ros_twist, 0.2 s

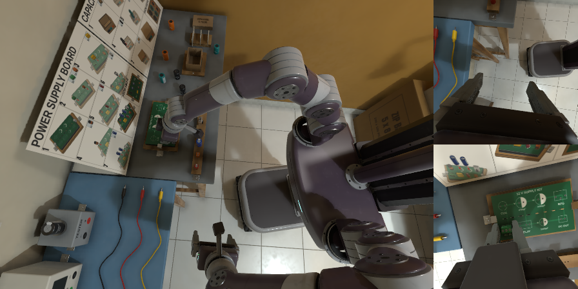R 592 -233 56, 33 -7 -94, -21 -98 0, 29. L 468 125 91, 3 -36 -93, -96 24 -13, 94. Base. Camera 489 63 772, -10 -32 -94, -99 13 6

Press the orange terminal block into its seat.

right_twist: {linear: {x: -0.052, y: 0.034, z: 0.103}, angular: {x: 0.00, y: 0.00, z: 0.00}}
right_gripper: {position: 0.029}
left_twist: {linear: {x: 0.000, y: 0.000, z: 0.000}, angular: {x: 0.00, y: 0.00, z: 0.00}}
left_gripper: {position: 0.094}
cmd_vel: {linear: {x: 0.000, y: 0.000}, angular: {z: 0.00}}
